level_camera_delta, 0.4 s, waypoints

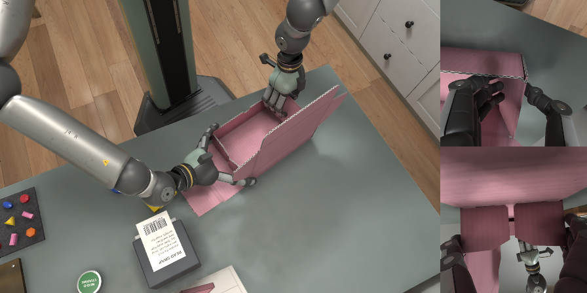R 28 783 338, 70 46 54, -61 -1 79, 126, tips 0 -88 136, 23 84 140, 0 85 139, -23 83 141. L 179 786 494, 9 99 -14, 80 1 60, 27, tips 0 21 144, 23 -28 146, 0 -24 146, -23 -21 146. Base. Camera 835, 0 91 42, 100 0 0

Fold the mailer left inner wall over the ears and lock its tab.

R500500500500500500500t500503501i500499500m500497501r500497502 L503507503499500498481t500496499i500503500m500504500r500502500 B500500500
